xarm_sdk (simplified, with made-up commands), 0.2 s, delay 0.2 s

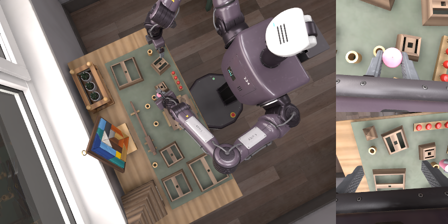R 376 -349 263, 0 0 -100, 0 100 0, 110. L 466 -142 106, 13 -56 -82, -98 -21 -1, 33. Base. Camera 520 84 1191, -5 -11 -99, -90 44 0
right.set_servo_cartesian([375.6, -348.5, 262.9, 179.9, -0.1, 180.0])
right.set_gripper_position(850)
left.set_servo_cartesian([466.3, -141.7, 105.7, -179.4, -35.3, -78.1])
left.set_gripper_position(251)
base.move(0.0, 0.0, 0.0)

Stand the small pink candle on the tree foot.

right.set_servo_cartesian([375.5, -348.2, 262.8, 179.9, 0.0, 180.0])
left.set_servo_cartesian([389.0, -83.6, 106.2, -179.7, -34.9, -85.8])
left.set_gripper_position(206)
base.move(-0.2, -0.1, 0.0)
